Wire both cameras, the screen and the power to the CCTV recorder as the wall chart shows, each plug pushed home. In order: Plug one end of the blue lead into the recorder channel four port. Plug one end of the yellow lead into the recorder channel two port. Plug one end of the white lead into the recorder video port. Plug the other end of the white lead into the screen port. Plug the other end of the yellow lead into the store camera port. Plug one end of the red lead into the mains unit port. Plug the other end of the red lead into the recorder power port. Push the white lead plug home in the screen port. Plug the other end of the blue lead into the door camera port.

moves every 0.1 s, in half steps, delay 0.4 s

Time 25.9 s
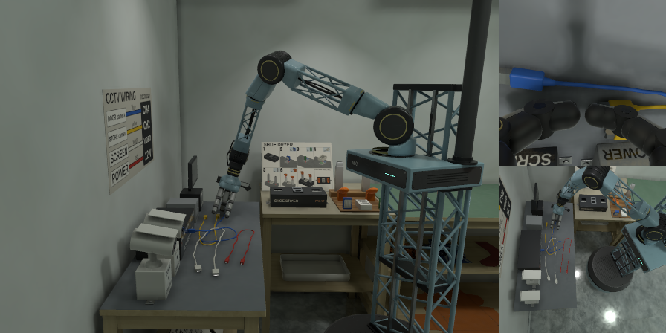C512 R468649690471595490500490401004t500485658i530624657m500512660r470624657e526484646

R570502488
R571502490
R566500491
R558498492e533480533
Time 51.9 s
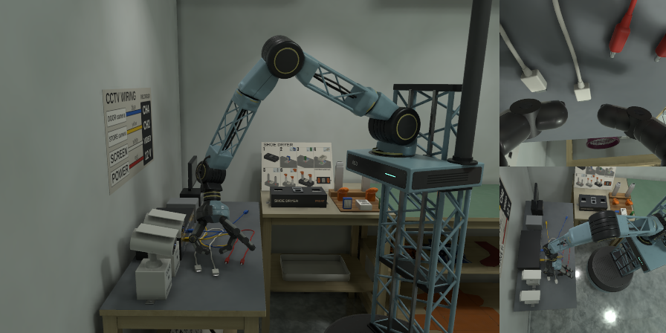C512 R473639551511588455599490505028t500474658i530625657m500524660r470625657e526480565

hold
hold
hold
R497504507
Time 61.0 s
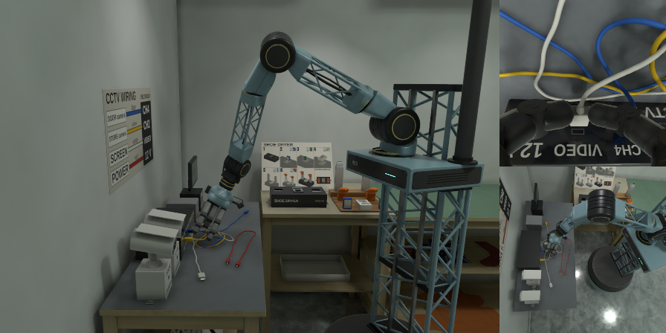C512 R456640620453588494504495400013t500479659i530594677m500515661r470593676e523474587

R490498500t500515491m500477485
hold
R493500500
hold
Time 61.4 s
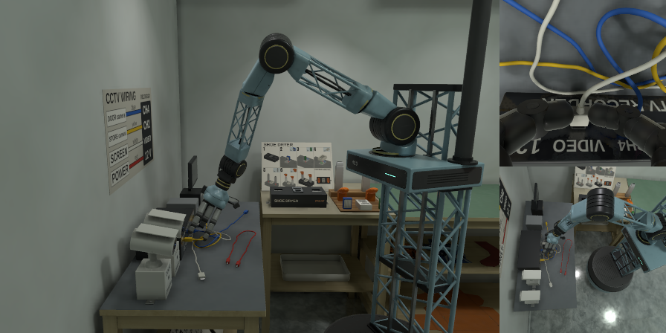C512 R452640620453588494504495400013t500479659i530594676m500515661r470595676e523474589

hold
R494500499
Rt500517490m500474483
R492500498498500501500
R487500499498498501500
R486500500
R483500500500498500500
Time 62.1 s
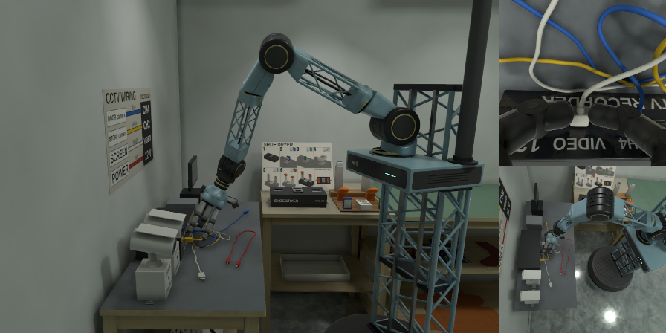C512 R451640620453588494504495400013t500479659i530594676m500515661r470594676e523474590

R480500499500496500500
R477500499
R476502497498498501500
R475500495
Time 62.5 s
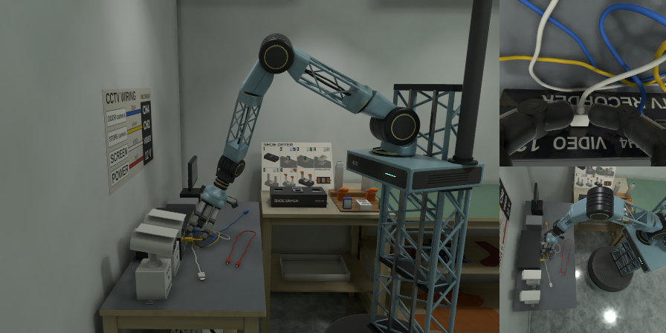C512 R451640620453588493505495400013t500479659i530594676m500515661r470595676e523475591

R475500495500500500500
R475500495
hold
hold
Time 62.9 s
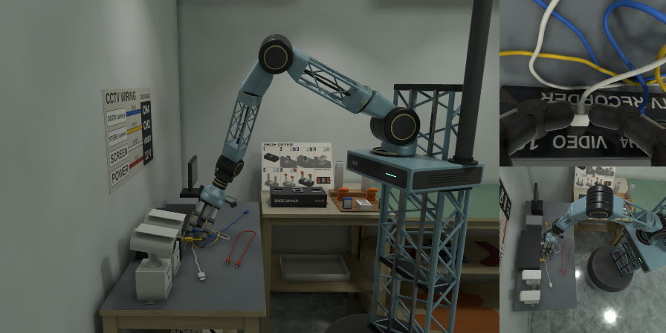C512 R450640620454588491509494401013t500480659i530594676m500516661r470595676e522475593

R478500496r500501500
R481500496t500511494i500509496m500482489r500506497
R486500497500502500500t500501498i500520489m500497496r500518490
R493500497t500494500i500528482m500507498r500523487
R502500499t500493501i500524483m500508499r500525483
R512500499t500493501i500519484m500509501r500516488
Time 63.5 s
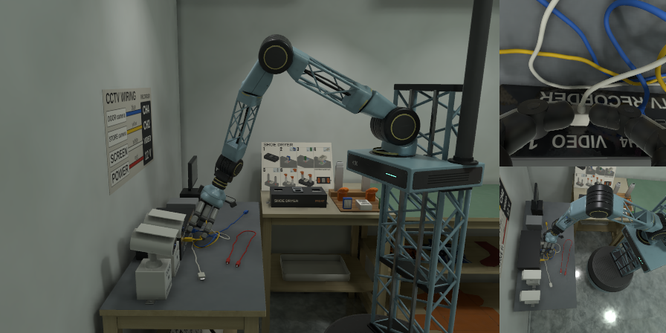C512 R449640620454588491510495401013t500480658i530595676m500516661r470595676e522475593

R523494501501500497500t500496500i500513488m500505501
R525488505t500499499i500510491m500501500
R523484523501496497500
R517486546499492496500t500504500i500500501m500498500
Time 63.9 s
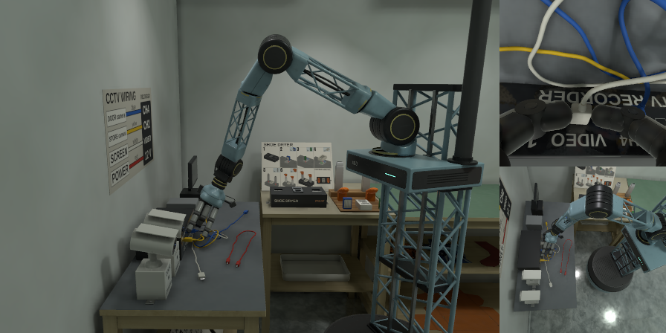C512 R449639620454588491510495401021t500476658i530618663m500520659r470616664e522475593

R503496575499488491500t500506500i500496505m500495500e494504558
R492508593499484488500i500494506e485524559
R484518603498482487500t500504500m500495500e477542562
R481520617498480487500m500495500e473556560
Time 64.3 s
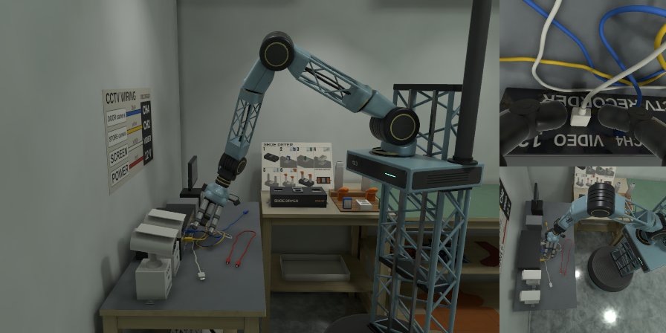C512 R453638620455589491510495401029t500473658i530630651m500525660r470625657e524472594

R482526612498482487500t500502500m500495500e470566552
R480538584500486490500t500503500m500495500
R481546550501492494500t500504500m500495500
R486544522501496497500t500504500m500497500
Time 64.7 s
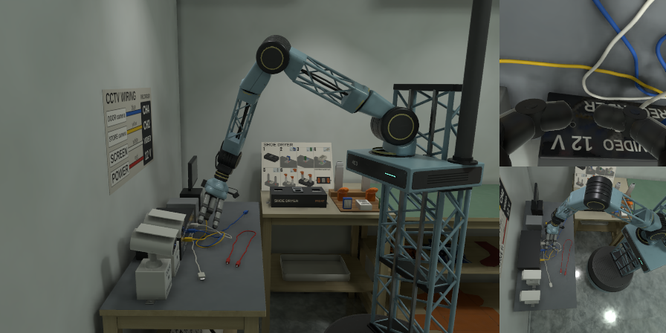C512 R453639639463592485521493403018t500478658i530626656m500520660r470625657e521476606

R497536507t500504500
R512522499t500501499i500499501m500497499r500499501
R530512498t500504497i500494505m500491496r500496503
R548504499t500502500i500500501m500500501r500499500
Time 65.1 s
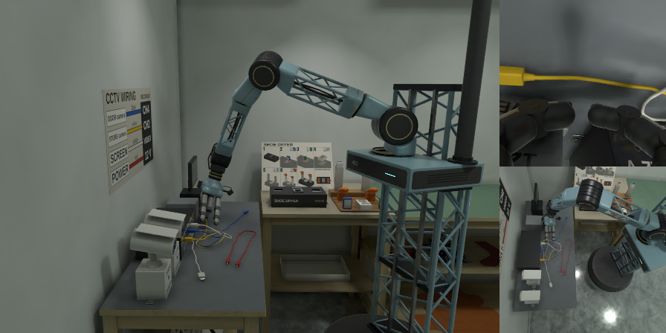C512 R450645656471594481530490405012t500480658i530625656m500515660r470625657e516489615

R563502500t500501501m500502501r500501499
R570502500i500502499
R570502500
R570502500
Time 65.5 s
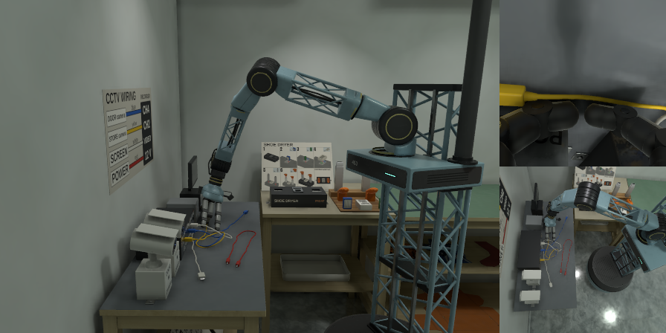C512 R451651658472594481531490406003t500484657i530624657m500510659r470624658e514493617

R570502500
R570502500m500501500
R563502500t500499501e513480523
R550500499
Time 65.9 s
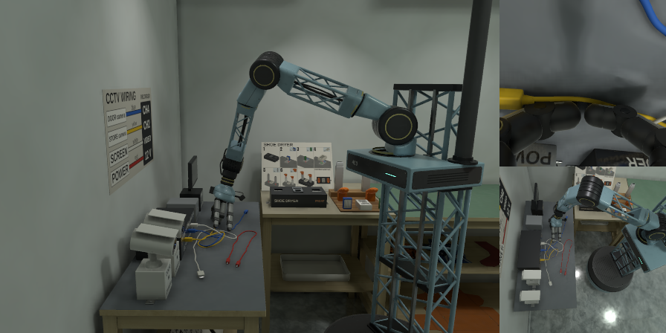C512 R465651658472594481531490405003t500486657i530626656m500512660r470625657e517487620

R530490498t500499502
R505472494
R487454477498500501500t500499500
R481440448499502503500t500500499
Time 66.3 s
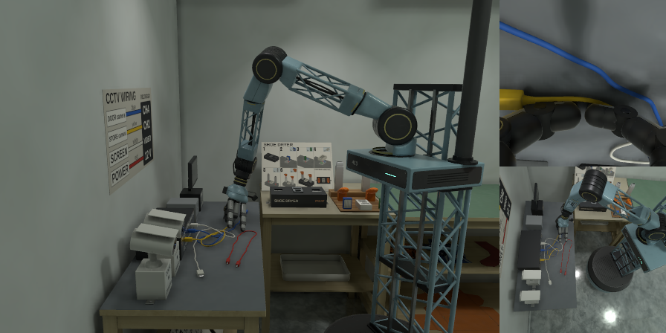C512 R479651658472594482531491405003t500486657i530623658m500512660r470625657e520482624

R479432420498502504500
R478430401498502504500
R477430397498502504500
R478430394496502505500
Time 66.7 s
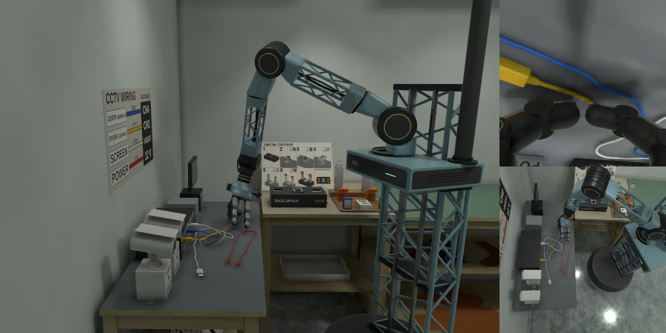C512 R481646656471594481531490405005t500485659i530623658m500513660r470625657e523476623

R477434392496504505500
R477444392496504505500
R475464386496502505500
R476490381496502505500
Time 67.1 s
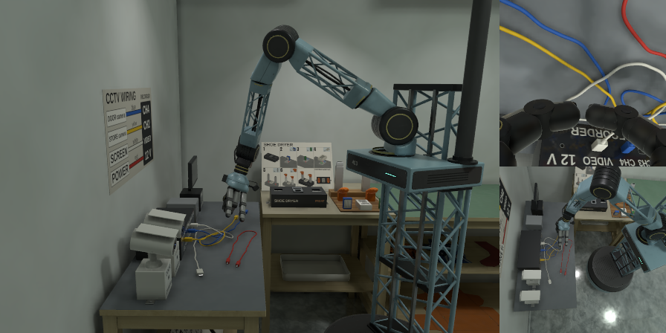C512 R477632638468593481530490405005t500485658i530623658m500513660r470625657e530463611

R473514380496502505500
R472528378496502505500
R471538384498502504500
R471544384498502504500
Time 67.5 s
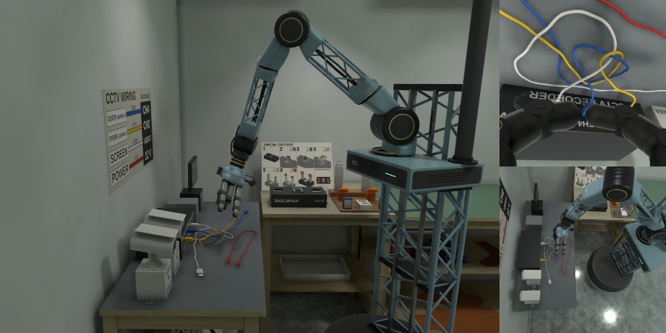C512 R471620614464591479527489404005t500485658i530623658m500513660r470625657e537453599

R472550386
R471550384499502503500
R470550387
R472548393498500504500
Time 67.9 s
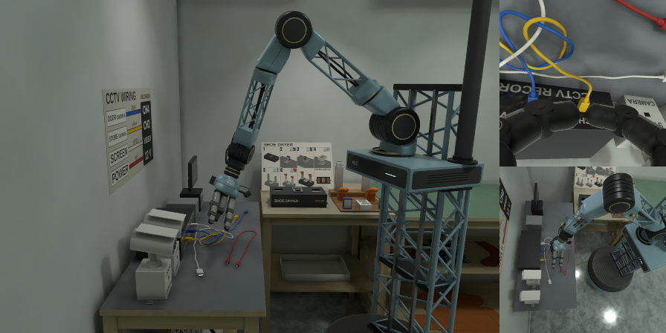C512 R466624592461590478526488404005t500485658i530623658m500513660r470625657e535457586

R477538414498500504500
R487524446
R495510475
hold
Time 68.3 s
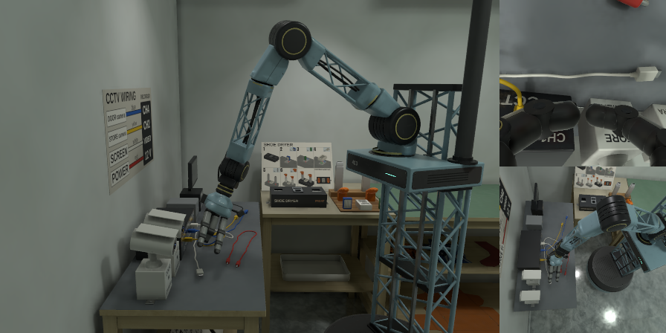C512 R459636565460589478525488404005t500485658i530623658m500513660r470625657e532467570

R497500499
hold
hold
R498502504502500496500
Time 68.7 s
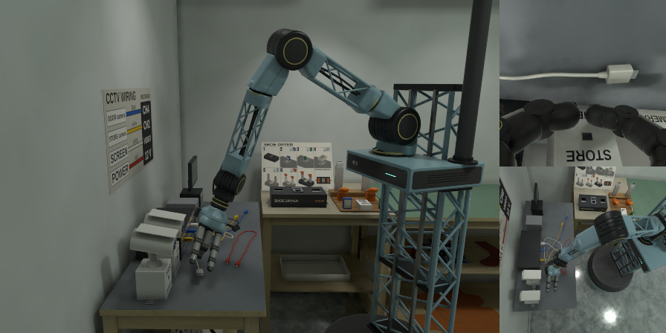C512 R456641552458588478525487404005t500485658i530623658m500513660r470625657e531474560

R494506509504500495500
R492506510503500493500e487502531
R496506508501500494500
R495504506502498496500
R494506509502498496500e489502530
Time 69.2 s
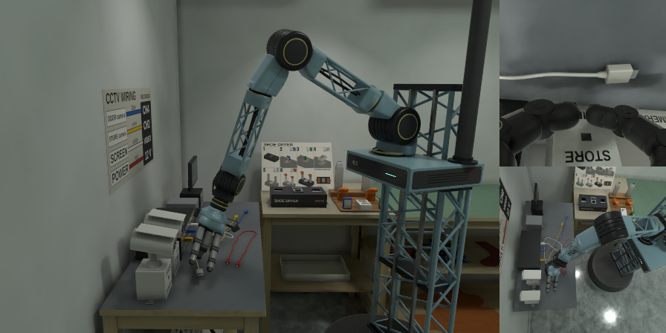C512 R456642552459589478525488404005t500485658i530623658m500513660r470625657e530474561

R496506508501500494500e488504532
R497506507501500494500e486504536
R495504506502500496500e487502541
R494508509502500496500e484506550
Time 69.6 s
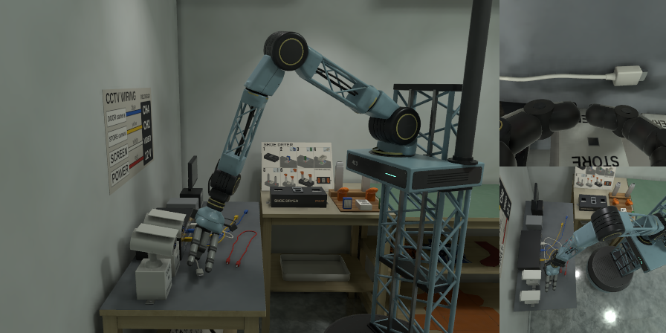C512 R454643554462590479525488404005t500485658i530623658m500513660r470625657e528474566

R498514508504500495500e476512578
R498514508504498495500
R493504507501498494500
R489500505
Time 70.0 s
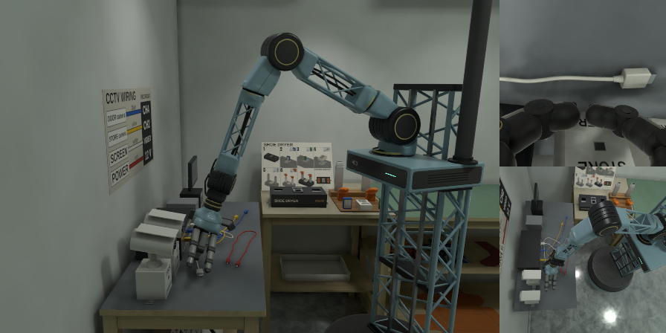C512 R453644556465592481525489404005t500485658i530623658m500513660r470625657e526475573

R487510509501500497500
R496524505501500494500
R512526504
R527518508
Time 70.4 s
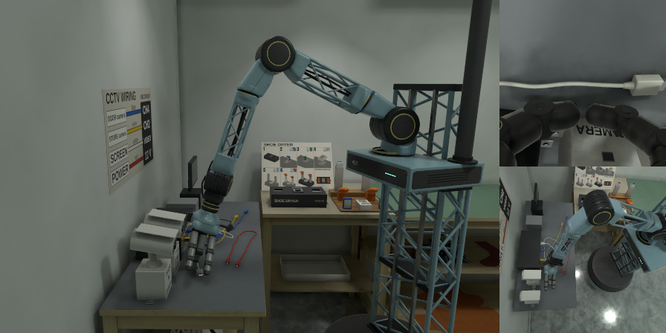C512 R453647557469594483525491404005t500485658i530623658m500513660r470625657e521478591

R538508503e521472386
R544502504e526470380
R550502509e528476396
R561502514e529482405
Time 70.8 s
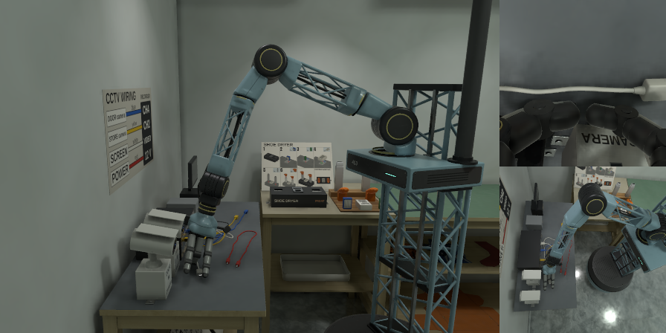C512 R452651559472595484525491404005t500485658i530623658m500513660r470625657e517483603

R562500513
R550498509
R529490507500500500500t500500501
R507474500500496500500
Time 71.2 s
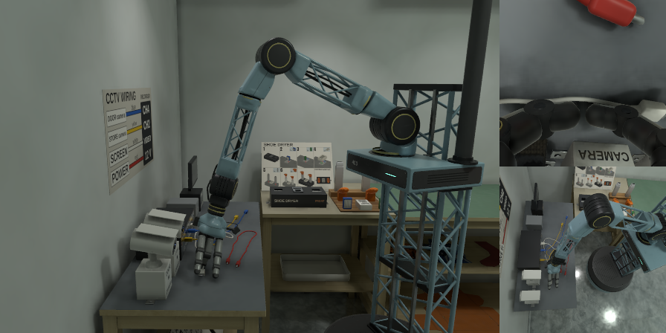C512 R459651559472594483525490404004t500485658i530623658m500513660r470625657e522478582

R500462493501484502500t500497500m500503500
R501464487499466503500t500493500m500507500
R506476484497452502500t500490500m500510500
R503486491495446503500t500491500m500509500e488494567
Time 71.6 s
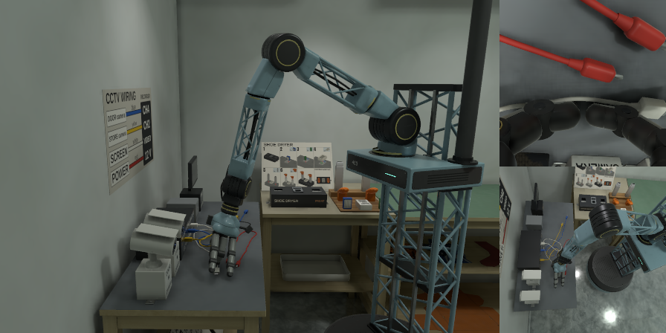C512 R470651562471594483525490404004t500485658i530623658m500513660r470625657e527475569

R502494496495444503500e491506523
R504498495495440503500
R502498496494436502500t500498500
R500496500494434502500
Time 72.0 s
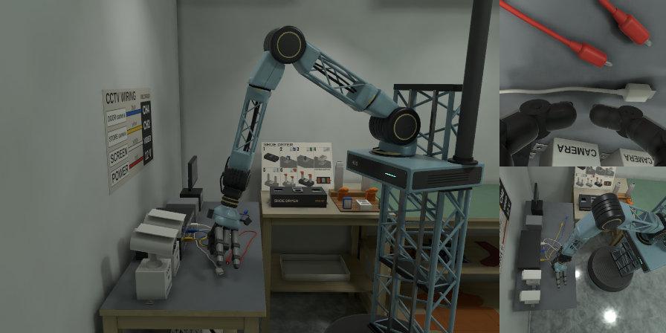C512 R471644559474594477545491411015t500480658i530623658m500518660r470625657e528469579

R500498500494434502500
R499498496494434502500
R498498497494434499500
R498496497494436499500
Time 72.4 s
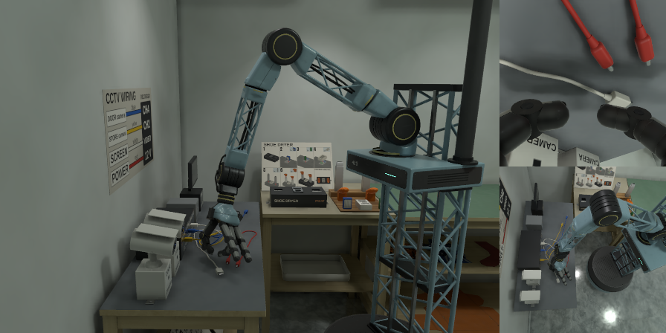C512 R472643558484592464579490439026t500475658i530623658m500524660r470625657e526471582

R500498493494436499500
R502494489494438499500
R505490487494442499500
R507488483496456498500
